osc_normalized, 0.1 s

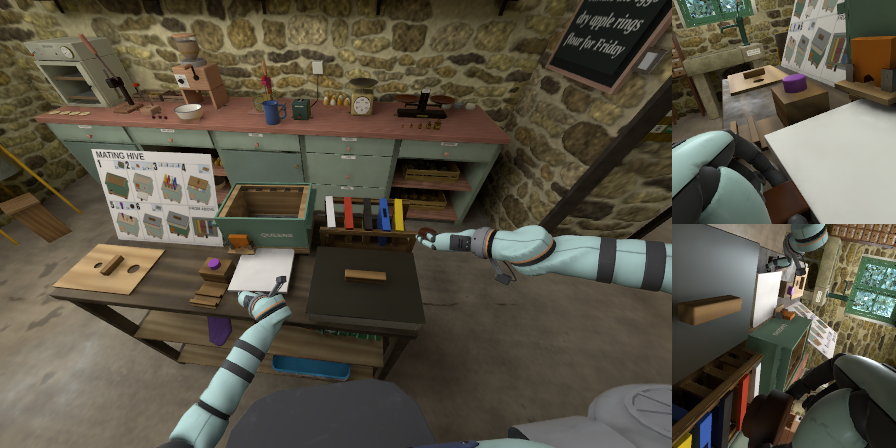R 435 -299 1131, 82 -6 -58, 8 100 1, 23, tips 13 22 104, 13 76 106, 5 38 53. L 453 200 899, 56 -4 -82, -18 -98 -8, 15, tips 14 -20 92, 14 -57 93, 5 -38 52. Base. Head -6 45. Camera 75 -11 1566, 70 -8 -71, -11 -99 0

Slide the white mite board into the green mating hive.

[0.000, 0.000, 0.000, 0.000, 0.000, 0.000, 0.81, 0.000, 0.000, 0.000, 0.000, 0.000, 0.000, 0.000, 0.000, 0.000, 0.039, -0.003, -0.001, 0.000, 0.000, 0.000, 0.99, 0.000, 0.000, 0.000, 0.000, 0.000, 0.000, 0.000, 0.000, 0.000, 0.000, 0.000, 0.000, 0.000, 0.000]
